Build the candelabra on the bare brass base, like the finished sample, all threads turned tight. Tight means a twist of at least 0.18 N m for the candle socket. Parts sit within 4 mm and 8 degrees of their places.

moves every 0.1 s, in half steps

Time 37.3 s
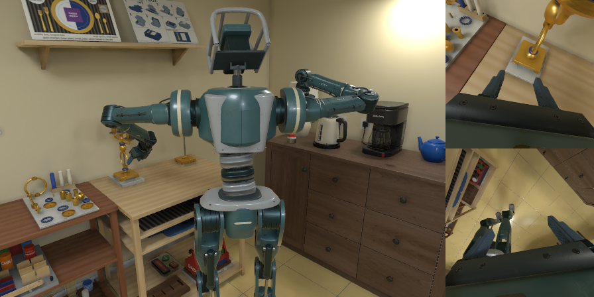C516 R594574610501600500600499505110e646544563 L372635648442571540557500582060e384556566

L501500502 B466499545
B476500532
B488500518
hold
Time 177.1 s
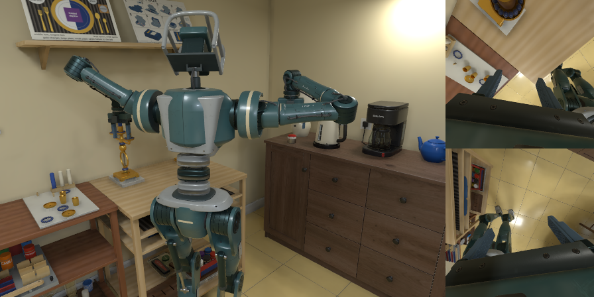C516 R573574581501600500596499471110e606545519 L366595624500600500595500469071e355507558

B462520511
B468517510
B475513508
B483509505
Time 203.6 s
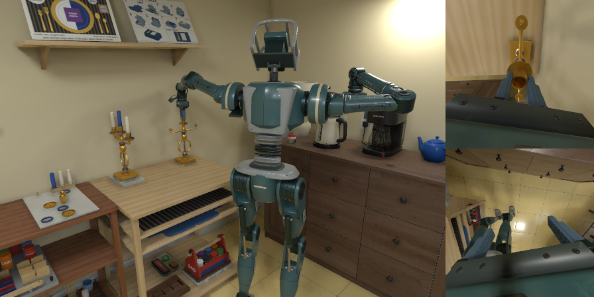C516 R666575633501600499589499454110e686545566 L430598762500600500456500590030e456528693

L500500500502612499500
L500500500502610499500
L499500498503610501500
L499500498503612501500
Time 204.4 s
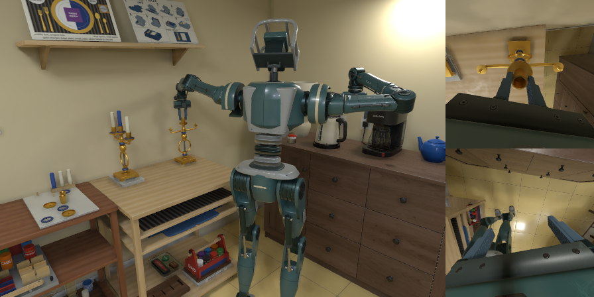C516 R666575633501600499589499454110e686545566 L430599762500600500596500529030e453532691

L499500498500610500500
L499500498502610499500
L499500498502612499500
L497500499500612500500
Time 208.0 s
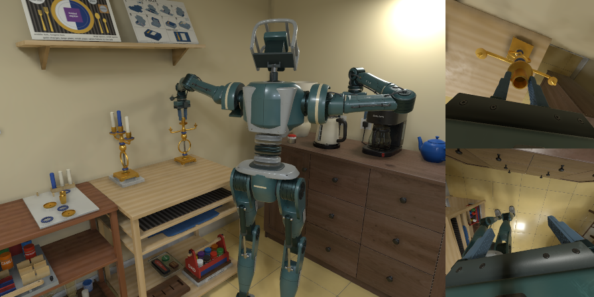C516 R666575633501600499589499454110e686545566 L430599761500600500560500580036e453531691

L500500500500390500500
L500500500500388500500
L500500500499388498500
L500500500500390500500
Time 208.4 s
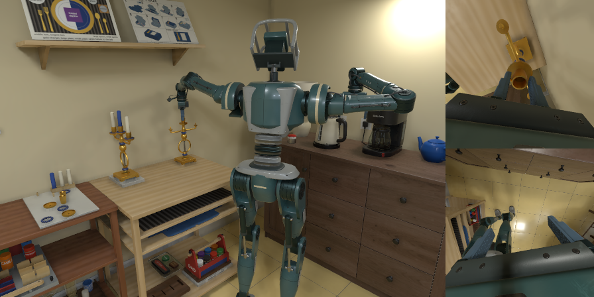C516 R666575633501600499589499454110e686545566 L429599762500600500483500599036e455529692

L500500500500390500500
L500500500499388498500e506496503
L500500500499388498500
L500500500498390501500
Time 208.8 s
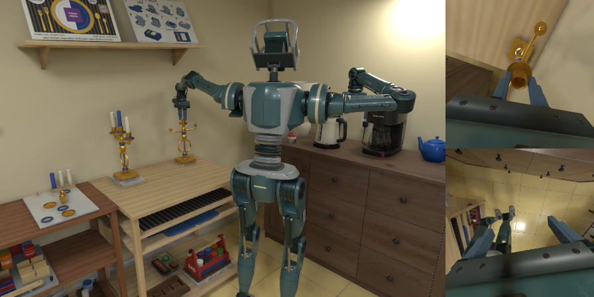C516 R666575633501600499589499454110e686545566 L429599761501600500423500564036e457528693

L500500500498390501500
L500500500500396500500
L499500498500434500500
L500500500500474500500
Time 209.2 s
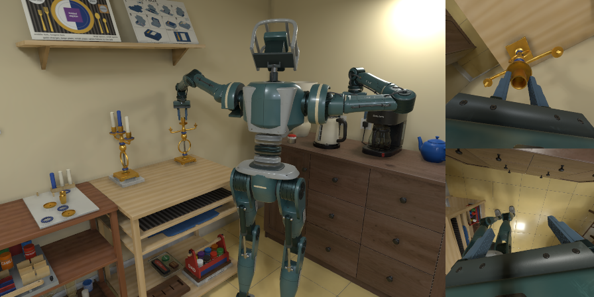C516 R666574633501600499589499454110e686545566 L429599761500600500400500500036e459526695

L500500500
hold
L500500500500508500482
L500500500500546500500
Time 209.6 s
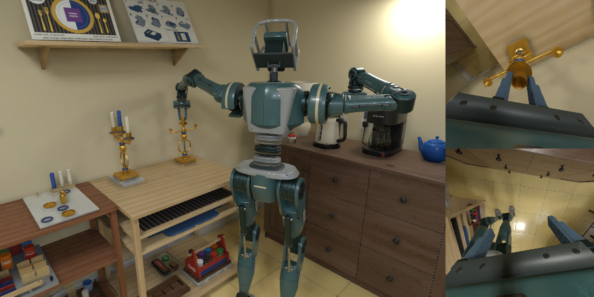C516 R666575633501600499589499454110e686545566 L430599762500600500400500504030e459526695

L500500500500588500500
L498500501500608500500
L498500501500610500500
L498500501502610499500
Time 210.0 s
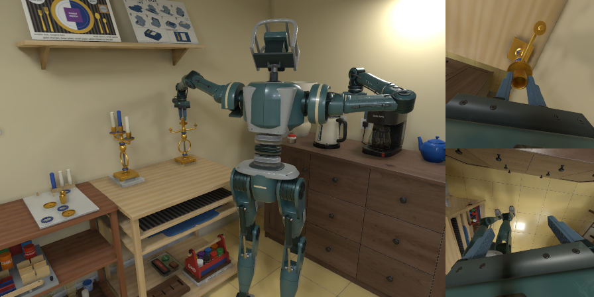C516 R666575633501600499589499454110e686545566 L430599762500600500431500572029e457528694

L498500501502612499500
L500500500500612500500
L500500500501612502500
L500500500500612500500
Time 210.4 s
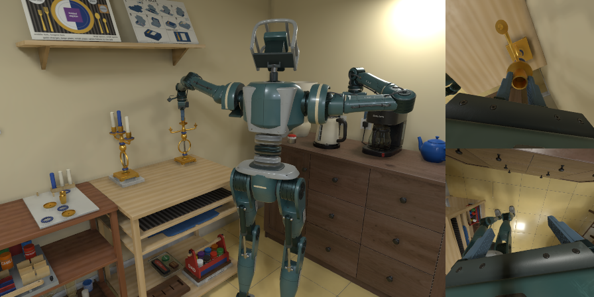C516 R666575633501600499589499454110e686545566 L430599762500600500506500600029e455529692

L500500500502612499500
L499500498502612499500
L499500498500612500500
L499500498500610500500
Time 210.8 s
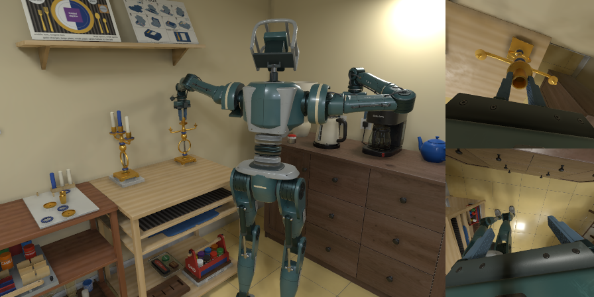C516 R666575633501600499589499454110e686545566 L430599762500600500577500564029e454531692

L499500498502610499500
L499500498502612499500
L499500498503612501500
L499500498500612500500
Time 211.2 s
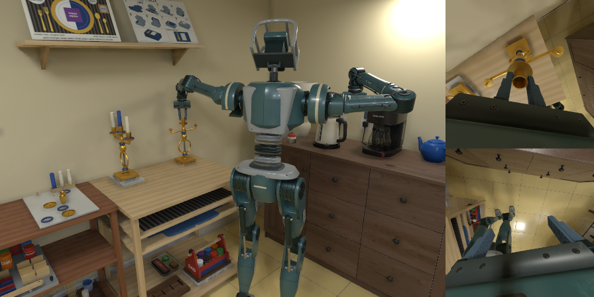C516 R666575633501600499589499454110e686545566 L430599762500600501599500489029e452533690

L499500498500612500500
L497500499500610500500
L497500499500610500500
L497498499500612500500
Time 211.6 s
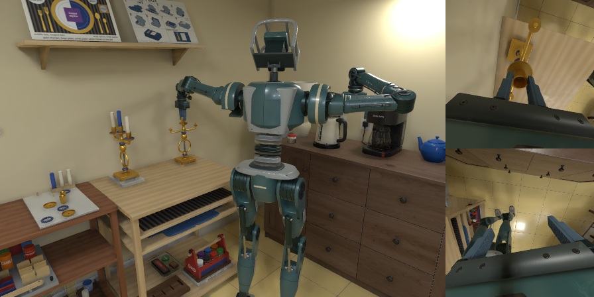C516 R666575633501600499589499454110e686545566 L430599762500600500568500427029e452534690

L497498499500612500500
L497498499501612502500
L497498499503612501500
L497498499502610499500e494514497
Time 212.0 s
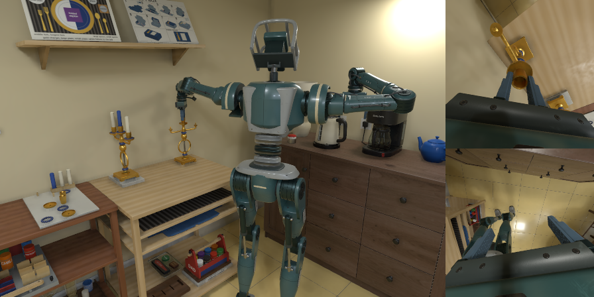C516 R666575633501600499589499454110e686545566 L430599761500600500483500402029e451536690

L497498499500610500500
L497498499503612501500
L497498499503604501500
L498498501501566502500
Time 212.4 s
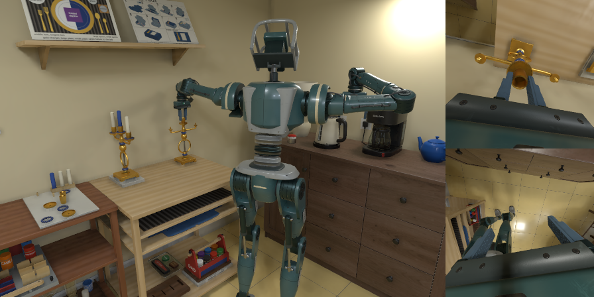C516 R666574633501600499589499454110e686545566 L430599761500600500420500440029e450537689

L498498501500526500500
hold
hold
L497498499500454500510
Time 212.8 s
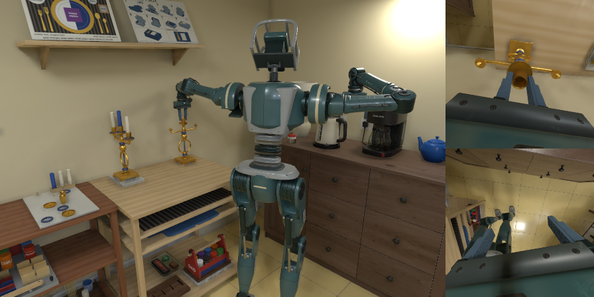C516 R666575633501600499589499454110e686545566 L430599761500600500417500444029e451537690

L497498499500408500507
L500500500500388500500
L501500502500388500500
L500500500500388500500
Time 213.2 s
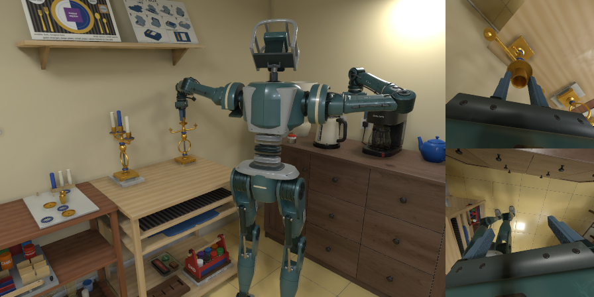C516 R666575633501600499589499454110e686545566 L429599762500600500485500401036e451536690

L500500500500388500500
L502500499500388500500e498500496
L500500500500390500500
L500500500500390500500
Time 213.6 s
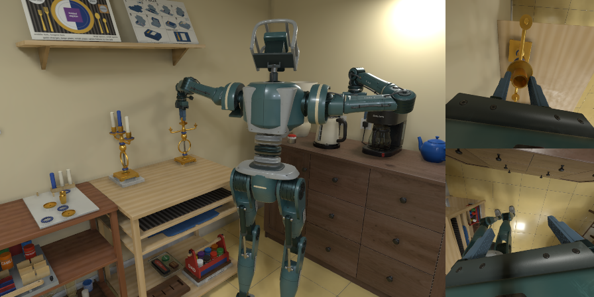C516 R666575633501600499589499454110e686545566 L429599761500600500561500421036e451536690

L500500500500388500500
L501500502500388500500
L500500500500388500500
L500500500500388500500
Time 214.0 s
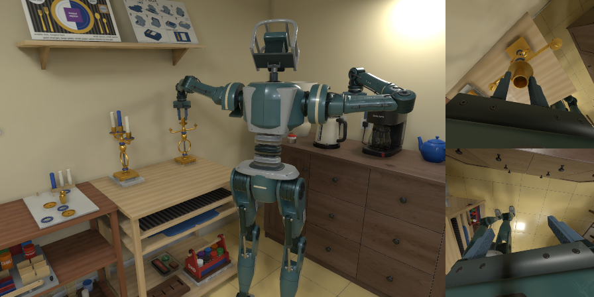C516 R666575633501600499589499454110e686545566 L429599761500600500598500481036e452534690

L500500500500388500500
L500498500500390500500
L500500500500390500500
L500500500499388498500
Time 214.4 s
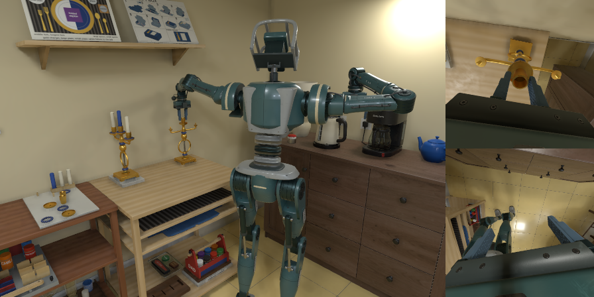C516 R666575633501600499589499454110e686545566 L430599761500600500575500566036e453532691

L500500500499388498500e504498503
L500500500500388500500
L500502500500390500500
L500500500500390500500
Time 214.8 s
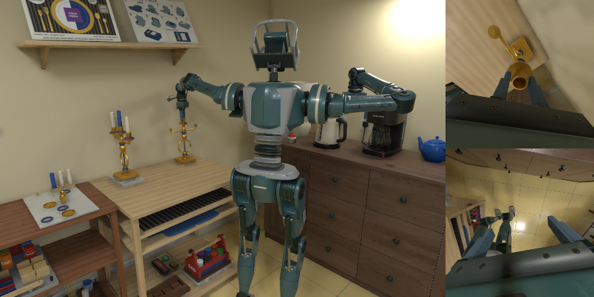C516 R666575633501600499589499454110e686545566 L429599761500600500514500599036e454531692

L500500500497388499500
L500500500499388498500
L500500500500388500500
L500500500500388500500
